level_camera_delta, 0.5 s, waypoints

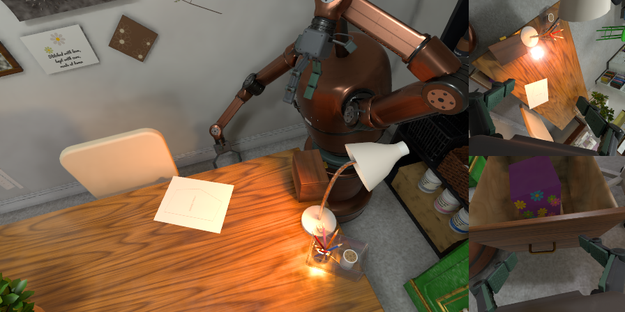R -188 1420 1030, 22 80 -56, -92 -1 -39, 138. L 119 541 618, -33 85 -42, -50 -53 -69, 138. Camera 1754, -9 78 62, 99 11 0

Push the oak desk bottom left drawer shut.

R536500411488521498500 L500500500
